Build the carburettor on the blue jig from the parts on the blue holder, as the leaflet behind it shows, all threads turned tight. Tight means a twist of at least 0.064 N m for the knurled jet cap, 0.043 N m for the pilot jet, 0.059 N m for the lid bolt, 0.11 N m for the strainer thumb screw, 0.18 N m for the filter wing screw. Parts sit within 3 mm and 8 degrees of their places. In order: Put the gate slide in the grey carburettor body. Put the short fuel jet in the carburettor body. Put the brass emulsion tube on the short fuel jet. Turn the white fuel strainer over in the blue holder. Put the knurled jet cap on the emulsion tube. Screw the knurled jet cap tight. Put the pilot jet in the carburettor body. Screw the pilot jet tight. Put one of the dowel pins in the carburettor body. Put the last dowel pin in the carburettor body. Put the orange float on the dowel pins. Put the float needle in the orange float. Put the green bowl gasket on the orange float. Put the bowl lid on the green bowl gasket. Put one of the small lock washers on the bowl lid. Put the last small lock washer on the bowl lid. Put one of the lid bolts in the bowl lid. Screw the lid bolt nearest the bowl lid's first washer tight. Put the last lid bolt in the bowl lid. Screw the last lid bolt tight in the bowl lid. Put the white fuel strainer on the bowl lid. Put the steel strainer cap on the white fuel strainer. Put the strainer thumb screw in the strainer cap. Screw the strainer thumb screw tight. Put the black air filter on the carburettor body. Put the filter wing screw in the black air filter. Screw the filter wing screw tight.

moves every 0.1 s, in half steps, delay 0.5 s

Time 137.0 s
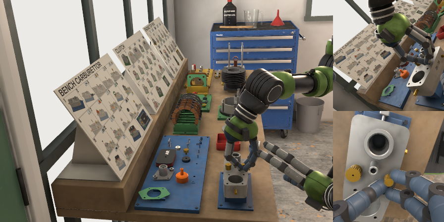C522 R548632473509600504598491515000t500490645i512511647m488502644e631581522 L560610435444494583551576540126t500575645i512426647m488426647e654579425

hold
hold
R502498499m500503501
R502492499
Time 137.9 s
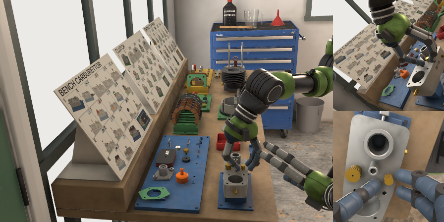C522 R548632473509600504598491515018t500482645i512517647m488517646e631581522 L560610435444494583551576540126t500575645i512426647m488426647e654579425

R523496493
hold
R506498498499498502500
hold
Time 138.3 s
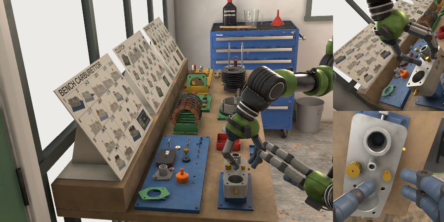C522 R549630473507600503598493517034t500474645i512525647m488525647e633581523 L560610435444494583551576540126t500575645i512426647m488426647e654579425

hold
hold
R509514504
R517526508
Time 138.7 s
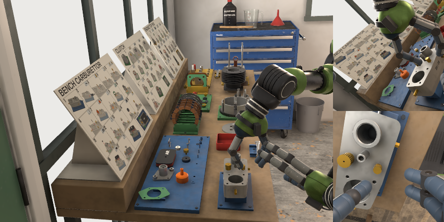C522 R552629471501600500598499522040t500471645i512528647m488528647e638581527 L560610435444494583551576540126t500575645i512426647m488426647e654579425

R518526518
R512516528
R508506533
R505502532
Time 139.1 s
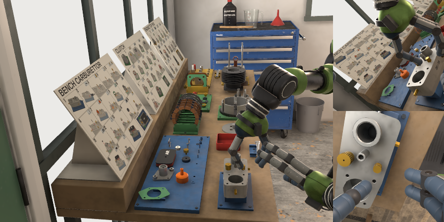C522 R552629471500600500597500522040t500471645i512528647m488528647e638581527 L560610435444494583551576540126t500575645i512426647m488426647e654579425

R508502529t500502500
R514502525
R516502520t500508499
Rt500510499
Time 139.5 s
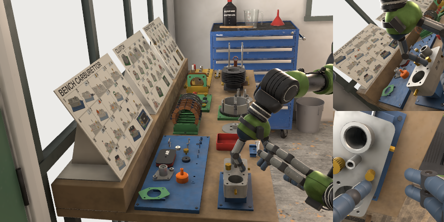C522 R554632473500600500597500522040t500471645i512528647m488528647e640581529 L560610435444494583551576540126t500575645i512426647m488426647e654579425

R493498504t500513498
R471496492t500515498
R468494470t500516498
R481494456t500513498
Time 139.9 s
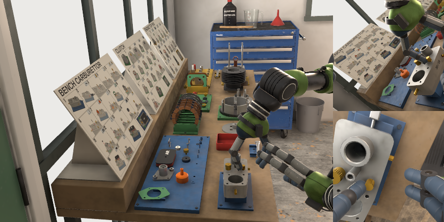C522 R554632477500600500597501523048t500463646i512528647m488528647e643581530 L560610434444494582551576540126t500575645i512426647m488426647e654579425

R507498460t500507498
R527504478
R528506504t500494501
R521504523t500492502
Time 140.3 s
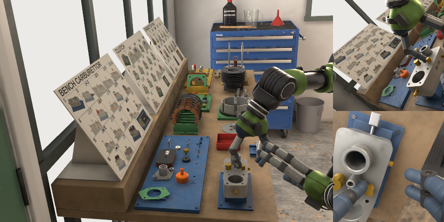C522 R553632478500600500597500522043t500467646i512528647m488528647e642581530 L560610435444494583551576540126t500575645i512426647m488426647e654579426

R511502532
R506500534t500495501
R507502531
R509502531
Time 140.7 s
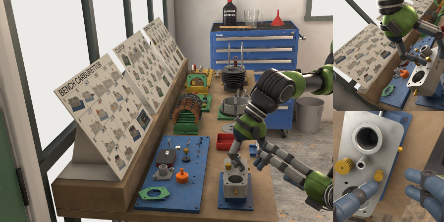C522 R552632472500600500597500522031t500480644i512528647m488528647e639581527 L560610435444494583551576540126t500575645i512426647m488426647e654579425

R515502525t500505499
R514502519t500509499
R493498506t500511498
R471494492t500514498
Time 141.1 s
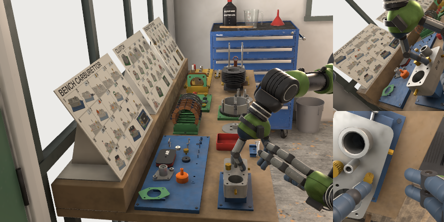C522 R554632474500600499597500523042t500469646i512528647m488528647e641581529 L560610434444494582551576540126t500575645i512426647m488426647e654579425

R466494470t500514498
R478494454t500512498
R505498461
R525504478t500501500
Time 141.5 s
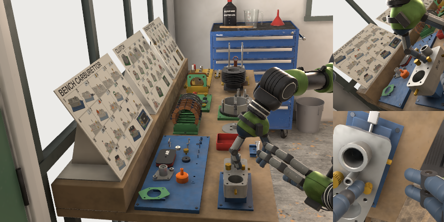C522 R555632478500600500597501523049t500462647i512528647m488528647e644581531 L560610435444494583551576540126t500575645i512426647m488426647e654579425

R528506504t500495501
R521504523t500494501
R513502532t500495501
R508500533
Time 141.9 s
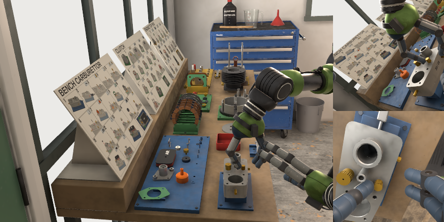C522 R551632475500600500597500522036t500475645i512528647m488528647e639581527 L560610435444494583551576540126t500575645i512426647m488426647e654579426

R507500531t500499500
R510502528t500503500
R515502523t500507499
R515502516t500510499
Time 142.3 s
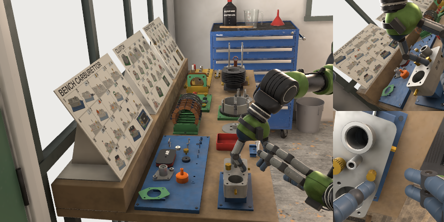C522 R554632473500600500597500523037t500474645i512528647m488528647e640581529 L560610435444494583551576540126t500575645i512426647m488426647e654579425

R493498506t500512498
R471496492t500514498
R468494470t500515497
R480494454t500512498
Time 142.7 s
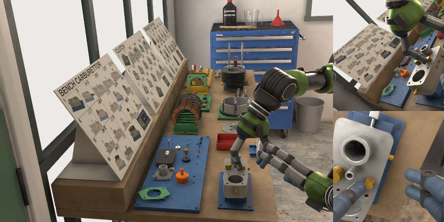C522 R554632476500600500597500523047t500463646i512528647m488528647e643581530 L560611434444494582551576540126t500575645i512426647m488426647e654579425

R505498461t500507498
R525504480t500502500
R528506504t500495501
R521504523t500493502
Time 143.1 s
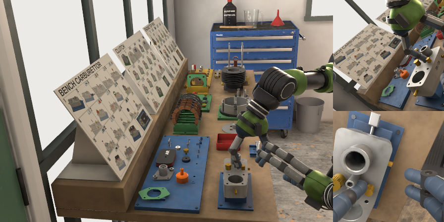C522 R553632478500600500597500522044t500467646i512528647m488528647e642581530 L560610435444494583551576540126t500575645i512426647m488426647e654579426

R511502532t500494501
R506500534
R507500531t500499500
R510502528
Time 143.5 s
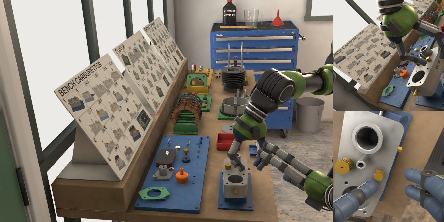C522 R552632472500600500597500522032t500478644i512528647m488528647e638581527 L560610435444494583551576540126t500575645i512426647m488426647e654579425

R515502523t500506499
R515502516t500509499
R493498506t500512499
R471494492t500514498
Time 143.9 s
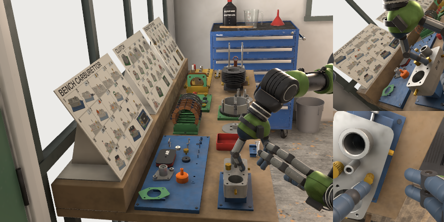C522 R554632474500600499597500523043t500468646i512528647m488528647e642581529 L560610434444494582551576540126t500575645i512426647m488426647e654579425

R466494470t500515498
R479494456t500512498
R505500461t500507498
R527504480t500501500
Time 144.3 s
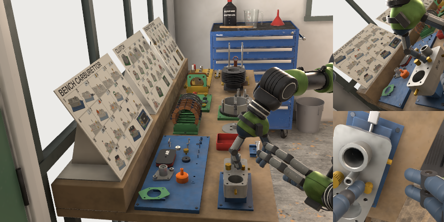C522 R555632478499600500597501523049t500462646i512528647m488528647e644581531 L560610435444494583551576540126t500575645i512426647m488426647e654579426

R528506504t500495501
R521502523t500493502
R511502532t500494501
R508500533
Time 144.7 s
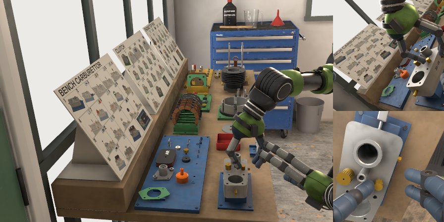C522 R551632475500600500597500522035t500476645i512528647m488528647e639581527 L560610435444494583551576540126t500575645i512426647m488426647e654579426

R507502531t500499500
R510502528t500503499
R515502523t500507499
Rt500510499
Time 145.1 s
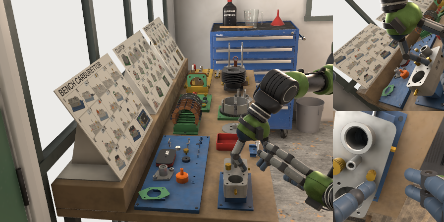C522 R554632473500600500597500523037t500474645i512528647m488528647e640581529 L560610435444494583551576540126t500575645i512426647m488426647e654579425

R493498504t500512498
R470494490t500514498
R466494470t500515498
R481494456t500512498
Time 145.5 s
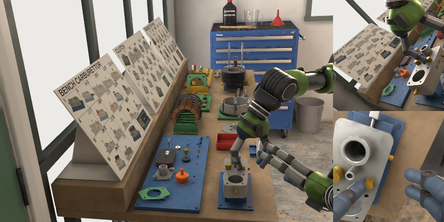C522 R554632476500600500597500523047t500463646i512528647m488528647e643581530 L560611434444494582551576540126t500575645i512426647m488426647e654579425

R507498460
R527504480t500501500
R528504504t500495501
R521504523t500493501
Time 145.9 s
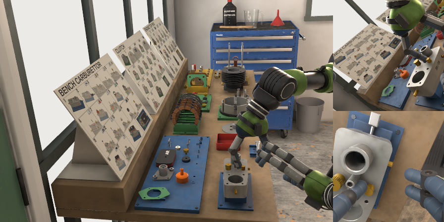C522 R553632478500600500597500522044t500467646i512528647m488528647e642581530 L560610435444494583551576540126t500575645i512426647m488426647e654579426

R511502532t500494501
R506500534
R507502531t500499500
R510502528
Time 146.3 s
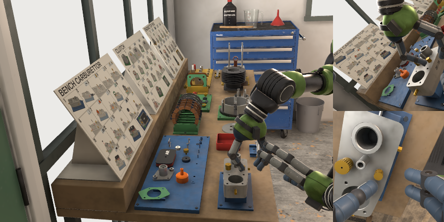C522 R552632472500600500597500522033t500478644i512528647m488528647e639581527 L560610435444494583551576540126t500575645i512426647m488426647e654579425

R515502523t500506499
R518502520t500509499
Rt500512499
R515502510t500515498
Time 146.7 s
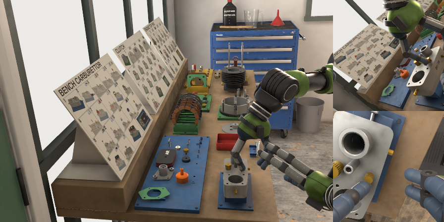C522 R554632474500600499597500523043t500468646i512528647m488528647e642581529 L560610434444494582551576540126t500575645i512426647m488426647e654579425

Rt500518498
Rt500520497
Rt500522497
Rt500523496
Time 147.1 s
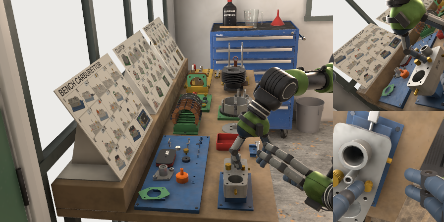C522 R555632477499600500597501523050t500461646i512528647m488528647e644581531 L560610435444494583551576540126t500575645i512426647m488426647e654579425

Rt500524495
R509502502t500525495
R488498495t500526494
R469496486t500527493
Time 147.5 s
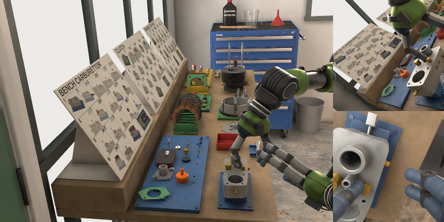C522 R555632478499600500597501522050t500461647i512528647m488528647e644580531 L560610435444494583551576540126t500575645i512426647m488426647e654579426

R472494468t500526493
R487494456
R513496459t500514495
R533506478t500508497
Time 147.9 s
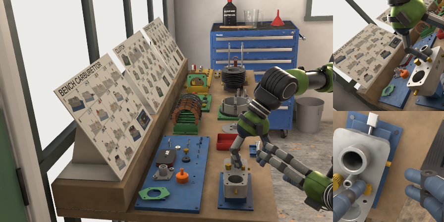C522 R555632478499600500597501522047t500463647i512528647m488528647e644581531 L560610435444494583551576540126t500575645i512426647m488426647e654579426

R530508504t500499500
R519504524t500486504
R508502533t500483505
R506500534t500485504
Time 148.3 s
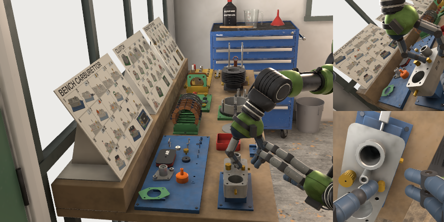C522 R550632475500600500598500522029t500482643i512528647m488528647e639581527 L560610435444494583551576540126t500575645i512426647m488426647e654579426

R503500532t500486504
R503502532t500485503
R503504530t500485503
R498504530t500485502
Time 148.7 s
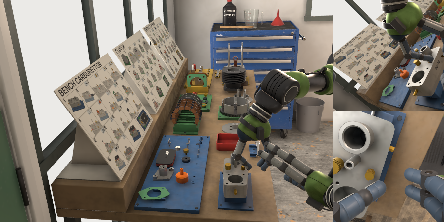C522 R554632473500600500597500522025t500486641i512528647m488528647e640581529 L560610435444494582551576540126t500575645i512426647m488426647e654579425

R473500522t500486502
R449498513t500486502
R448496492
R459496481t500481503
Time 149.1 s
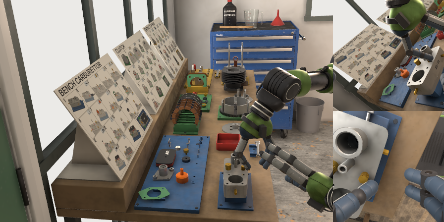C522 R556632474500600499597500524033t500478644i512528647m488528647e643581530 L561610434444494582550576540126t500575645i512426647m488426647e654579425

R482498482t500474504
R502504491t500470504
R519510507t500497500
R522504519t500509499
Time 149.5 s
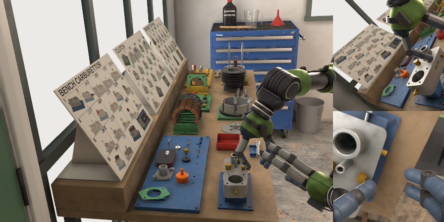C522 R556632474501600498597500526032t500478644i512528647m488528647e643581530 L561610434444494582550576540126t500575645i512426647m488426647e654579425

R517500529t500514499
R513500530t500512499
R507500525t500509499
R511502522t500511498
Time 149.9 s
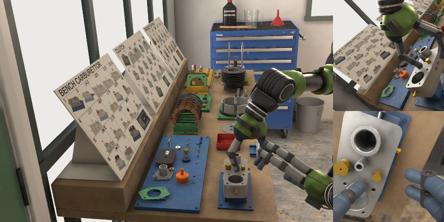C522 R552632473500600500597500523051t500460647i512528647m488528647e639581528 L560610436444494583551576540126t500575645i512426647m488426647e654579426

R515502523t500512497
R512500521t500514497
R491498513t500516497
R471494502t500518496
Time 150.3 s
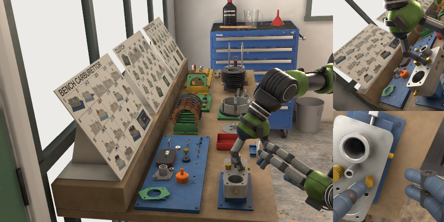C522 R554632475500600500597501523046t500465647i512528647m488528647e642581530 L560610435444494582551576540126t500575645i512426647m488426647e654579426

R470494496t500519496
R477494494t500514496
Rt500508498
Rt500503499
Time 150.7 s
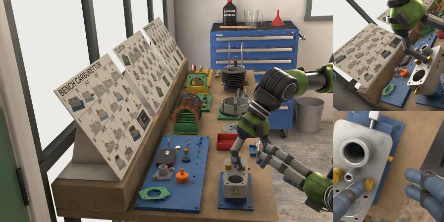C522 R554632477500600500597501523048t500463646i512528647m488528647e643581530 L560611434444494582551576540126t500575645i512426647m488426647e654579425

Rt500499501
Rt500497501
R503500495t500495502
R504498478t500492502
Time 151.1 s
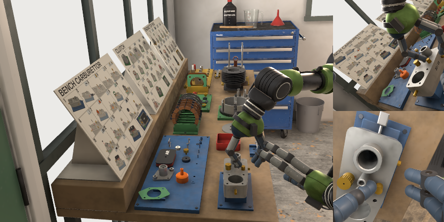C522 R551632477500600500597500523032t500478643i512528647m488528647e640581528 L560610435444494583551576540126t500575645i512426647m488426647e654579426

R508498462t500492502
R522502467
R530506483
R529506506
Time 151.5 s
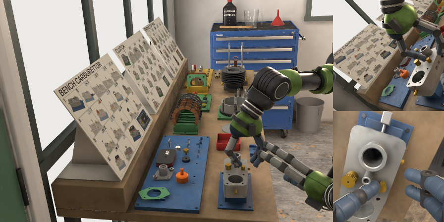C522 R550631477500600500597500522030t500480643i512528647m488528647e639581527 L560610435444494583551576540126t500575645i512426647m488426647e654579425

R519502524
R511500532
R508500533
R508502529
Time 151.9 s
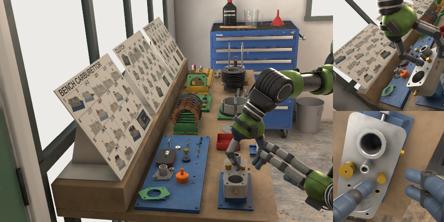C522 R551631473500600500597500522039t500472645i512528647m488528647e638581527 L560610435444494583551576540126t500575645i512426647m488426647e654579425

R510502528
R512502528t500505499
R511502524t500509499
R489498513t500512498
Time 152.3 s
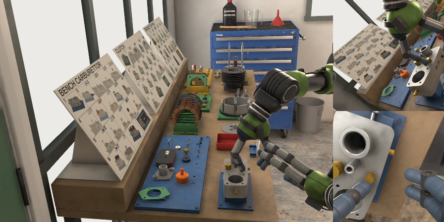C522 R554632474500600500597500523041t500470646i512528647m488528647e641581529 L560610435444494582551576540126t500575645i512426647m488426647e654579425

R469494494t500515498
R468492470t500515497
R483494455t500511498
R509500460t500506498
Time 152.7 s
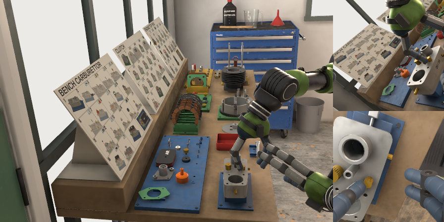C522 R555632476500600500597501524049t500462647i512528647m488528647e644581530 L560611434444494582551576540126t500575645i512426647m488426647e654579425

R526506482t500499500
R527506507t500494501
R520502525t500493502
R511500532
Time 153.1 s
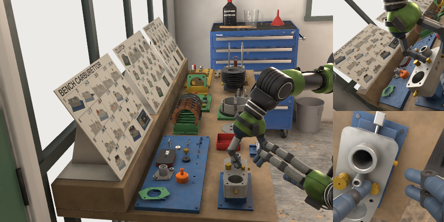C522 R552632477500600500597500523038t500473645i512528647m488528647e640581528 L560610435444494583551576540126t500575645i512426647m488426647e654579426

R508500533
R507502531
R509502531
R513504530
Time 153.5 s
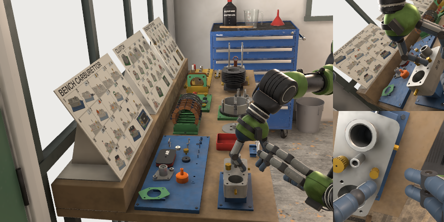C522 R553632472500600500597500522035t500476644i512528647m488528647e639581528 L560610435444494583551576540126t500575645i512426647m488426647e654579425

R508502529t500506499
R487500518t500509499
R468496505t500502499i500495500m500495500
R467488493t500500499m500490500
